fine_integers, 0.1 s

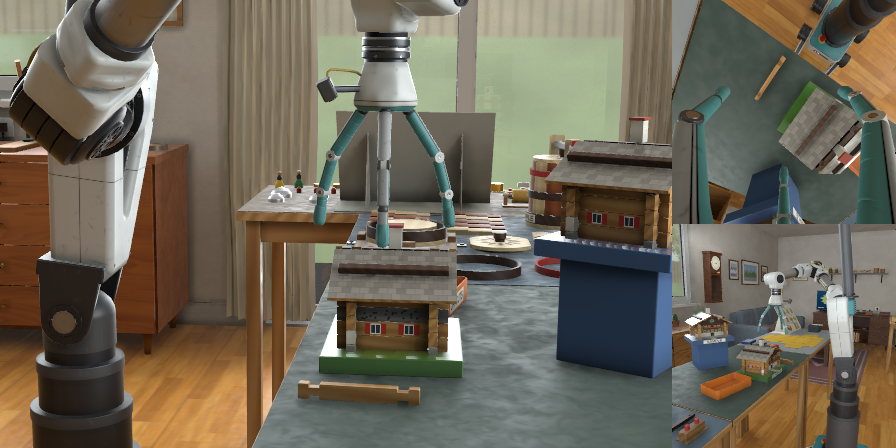R 429 -120 209, 0 1 -100, 0 100 1, 175, tips 0 -96 200, 83 48 200, -83 48 200. Base. Camera 442 -1437 425, -6 99 -16, 100 6 1
42854,-12019,20892,-15,-31399,-135,17490,0,-9619,19957,8319,4794,19963,-8318,4795,19963,0,0,0

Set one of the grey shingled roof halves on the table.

42884,-11810,20882,-4,-31397,-86,17490,0,-9617,19958,8319,4794,19963,-8318,4795,19963,238,3609,0
